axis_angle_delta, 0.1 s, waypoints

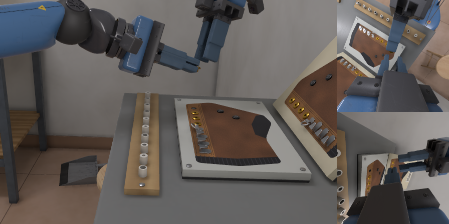R 566 -52 77, 94 -5 -33, 33 34 88, 2. L 605 -32 92, -32 -32 -89, -15 95 -29, 23. Base. Camera 350 -703 266, 25 89 -38, 97 -24 5

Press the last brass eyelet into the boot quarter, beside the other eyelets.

right position: 0.0 0.1 0.1; rotation: 0.31 -0.10 -0.95 0.5; gripper: 0.0
left position: -0.2 -0.8 0.4; rotation: -0.42 -0.20 -0.88 6.2
base: 0.0 0.0 0.0
